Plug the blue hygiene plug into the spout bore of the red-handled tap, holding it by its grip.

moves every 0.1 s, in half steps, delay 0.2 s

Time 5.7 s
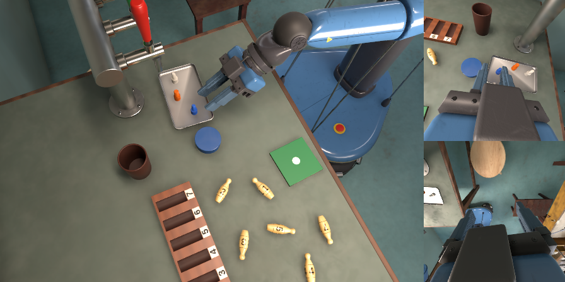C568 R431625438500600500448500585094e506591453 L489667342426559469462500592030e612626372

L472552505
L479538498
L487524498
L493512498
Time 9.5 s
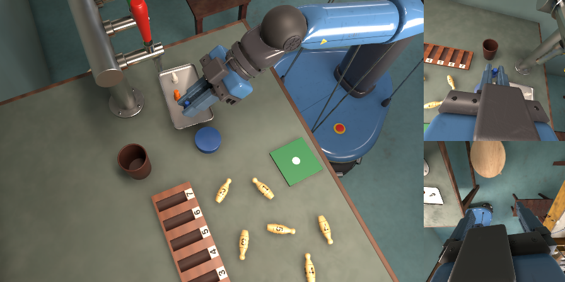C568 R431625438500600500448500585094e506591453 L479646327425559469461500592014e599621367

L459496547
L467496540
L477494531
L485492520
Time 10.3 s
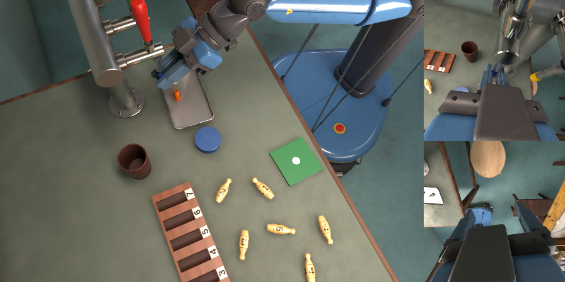C568 R431625438500600500448500585094e506591453 L467645342426559468461500592014e589617370

hold
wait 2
L503496500
L504490501
L504486501
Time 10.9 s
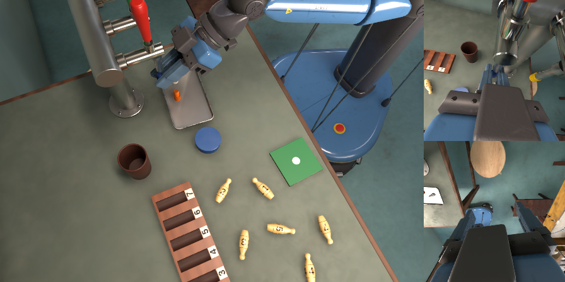C568 R431625438500600500448500585094e506591453 L467645342426559468461500592014e589616370

L501484501
L500486500
L500488500
hold
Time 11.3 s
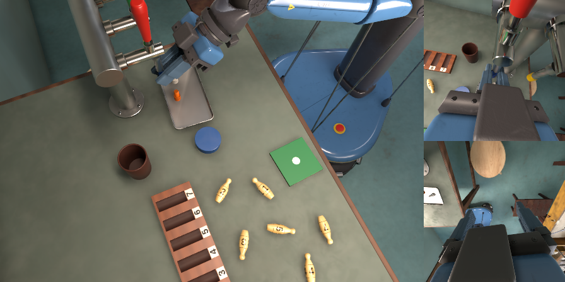C568 R431625438500600500448500585094e506591453 L467642342426559468461500592014e590617371

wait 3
L501498499
L501496499
hold
hold
L501494499
L501490499
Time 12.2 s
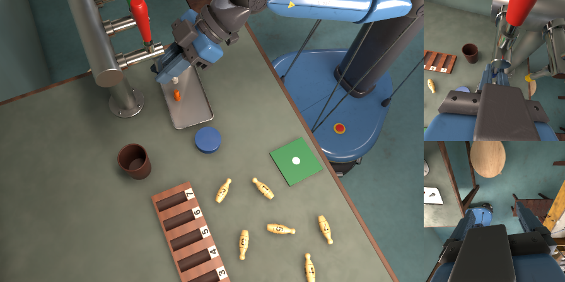C568 R431625438500600500448500585094e506591453 L467641342426559469461500592014e589617370

L501486499
L501488499
L501484499
L501480499
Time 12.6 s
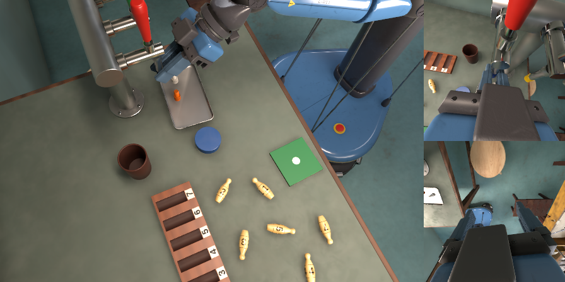C568 R431626438500600500448500585094e506591453 L467640342426559469461500592014e589616370

L500478497500500503500
L500482497
L500482497
L500478497
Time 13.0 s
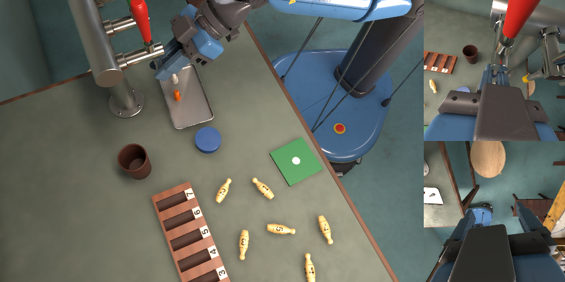C568 R431625438500600500448500585094e506591453 L467638342426560469462500592015e589616370

L500476497
L500472497
L500472497
hold
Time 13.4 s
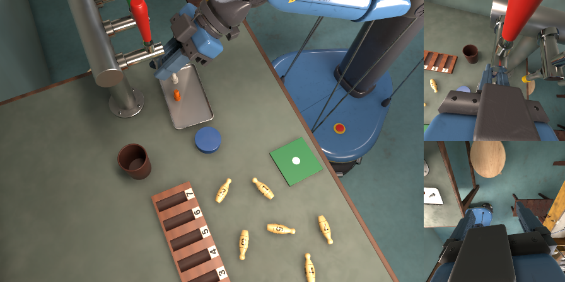C568 R431626438500600500448500585094e506591453 L467637342426561470462500592015e589616370

hold
L500488497499500504523
L500496497
L501498496
L504498499
L517500503
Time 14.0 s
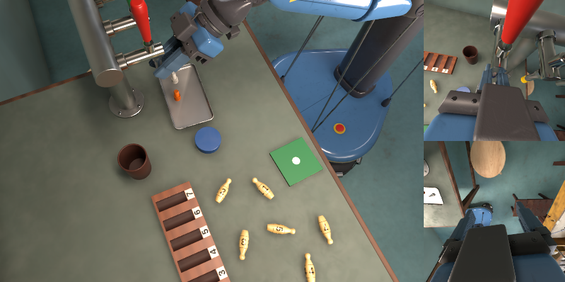C568 R431625438500600500448500585094e506590453 L467636342426560470462499592015e589616370

L535508513
L551508521
L562510527
R501498501 L560510525
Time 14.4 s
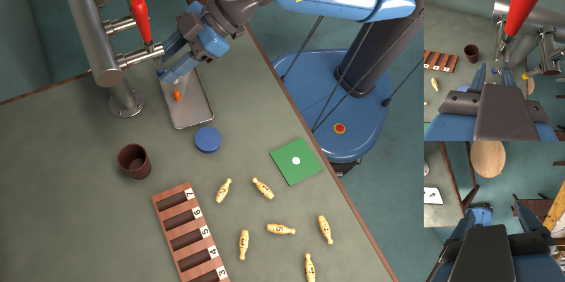C568 R431626438500600500447500585094e506591453 L471637343425559469462499592038e592618371

L551508521
L535506513
L521504507
L508502503
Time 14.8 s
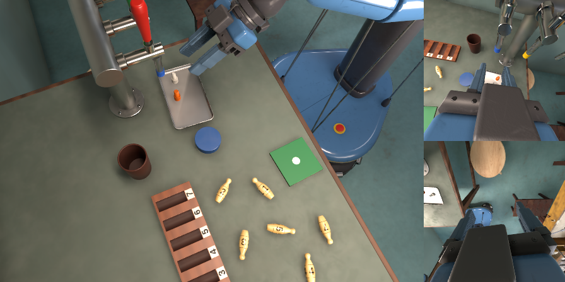C568 R431625438500600500448500585094e506591453 L483639349425559469462500592038e604624373

hold
hold
hold
L501498501
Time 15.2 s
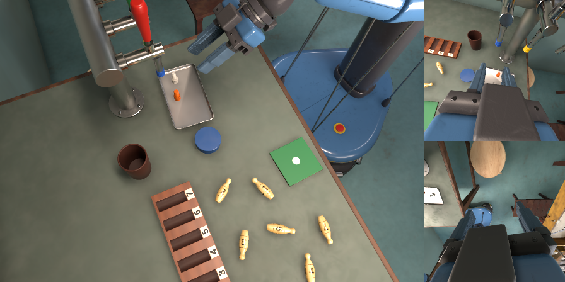C568 R431625438500600500448500585094e506591453 L486639350425559469462500592038e607625374

hold
hold
hold
hold
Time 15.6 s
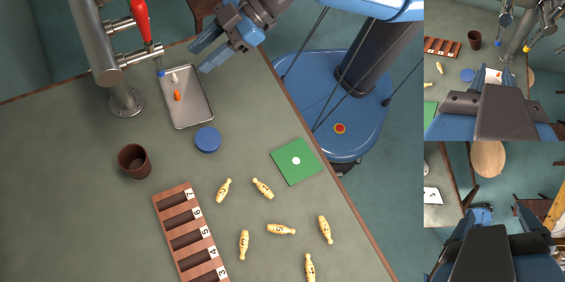C568 R431625438500600500448500585094e506591453 L486639350425559469462500592038e607625374

hold
hold
hold
hold
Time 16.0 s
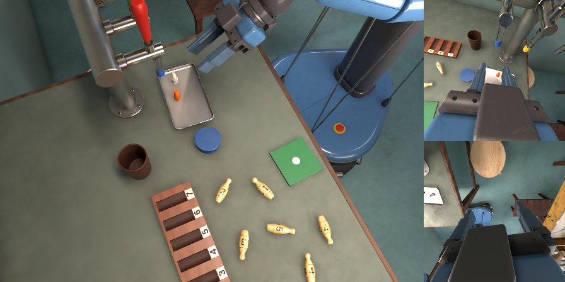C568 R431625438500600500448500585094e506591453 L486639350425559469462500592038e607625374

done
